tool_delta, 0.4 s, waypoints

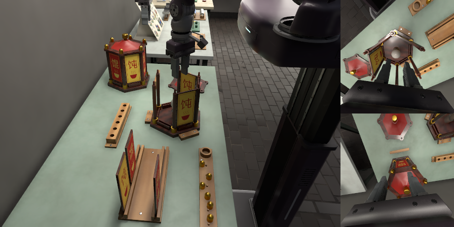R -108 327 1178, -1 100 0, -9 0 -100, 55. L 39 412 817, 0 100 1, -77 1 -64, 35. Base. Camera 646, 1 59 81, 100 -1 0

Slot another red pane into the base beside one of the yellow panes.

R501500500 L559638502499500540500 B500500500
